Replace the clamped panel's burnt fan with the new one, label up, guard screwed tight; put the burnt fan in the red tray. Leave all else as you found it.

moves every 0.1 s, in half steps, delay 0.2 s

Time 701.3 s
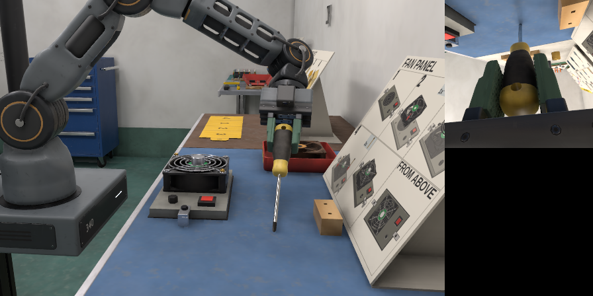C515 R528546428486574434598501481032e457476454

R503514514510500498500
R502514510512500498500
R498512507512498498500
R501514508512500498500
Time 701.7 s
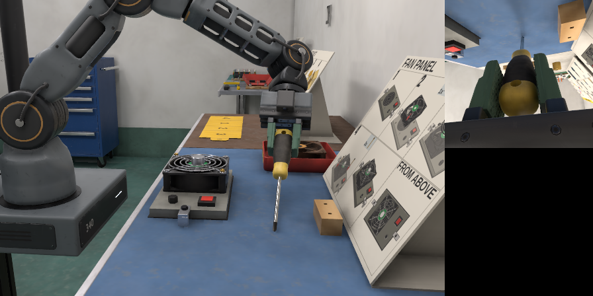C515 R529549431488578439598500481032e457476454

R501516508512500498500
R502518510512500498500
R500516511512500498500
R502516510515500499500
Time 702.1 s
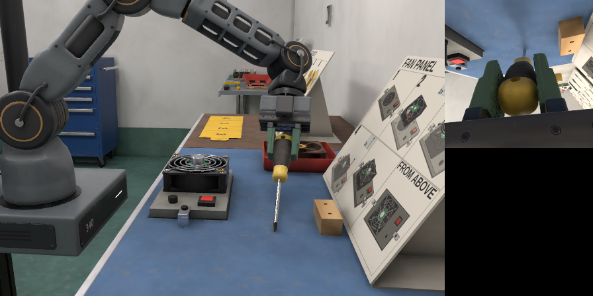C515 R529552433489583446598500481032e457476454

R504516509515500499500
R502518510514500497500
R501518508516500496500
R501516508516500496500
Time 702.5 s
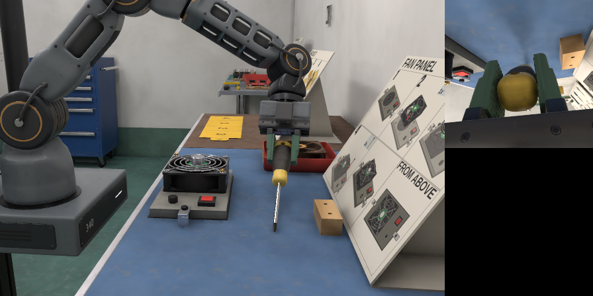C515 R529555435491588453598500481032e457476453

R504516509515500499500
R505516509515500499500
R504516509514500497500
R503516507516500496500
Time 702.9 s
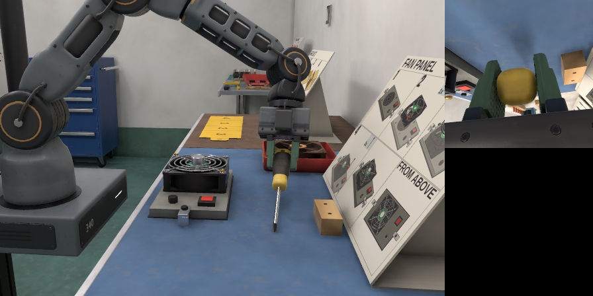C515 R529559437492592462598500481032e457476452

R501516508516500496500
R500516504516500496500
R500518506514500497500
R502518506515500499500
